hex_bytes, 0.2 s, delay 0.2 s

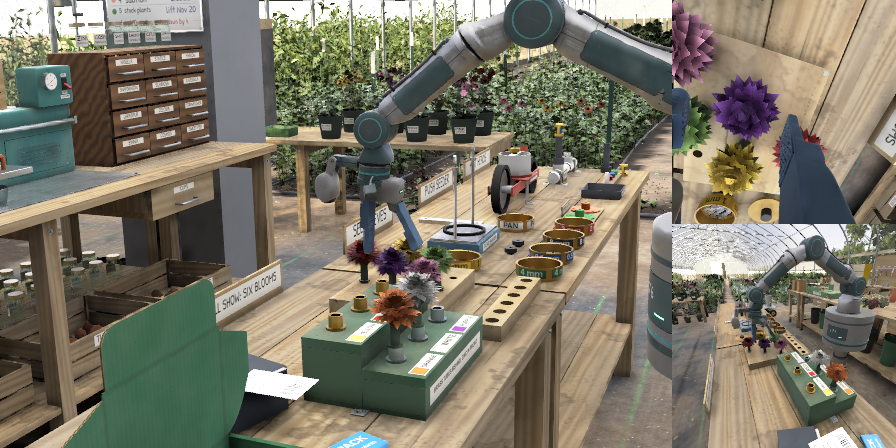R 59 474 1791, -6 100 3, -90 -6 43, 90. Base. Camera 613, -1 23 97, 100 3 0

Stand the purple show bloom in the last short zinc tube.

8097F388A800800800000800800800
